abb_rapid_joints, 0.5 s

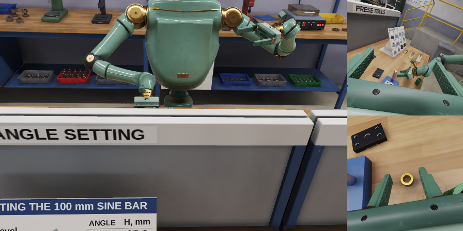R joints 39 47 -73 120 23 -85 -76, 470 -193 37, 75 -1 -66, -1 -100 0, 50. L joints 28 60 3 119 -70 66 -49, 423 225 426, 32 -94 -7, -93 -33 13, 110. Torso joints 384. Base. Camera 1631 -187 806, -84 8 -53, 7 100 4
T_ROB_R: MoveAbsJ [39.4,46.8,-72.7,119.8,23.1,-85.1,-76.4], vmax, fine, tool0;
T_ROB_R: g_MoveTo 50.2;
T_ROB_L: MoveAbsJ [28.2,59.8,3.2,119.0,-69.9,66.2,-49.4], vmax, fine, tool0;
T_ROB_L: g_MoveTo 110.0;
Set_torso [383.7];
Set_base [0.0,0.0,0.0];

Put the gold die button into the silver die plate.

T_ROB_R: MoveAbsJ [39.0,46.0,-73.5,117.0,20.8,-82.3,-76.6], vmax, fine, tool0;
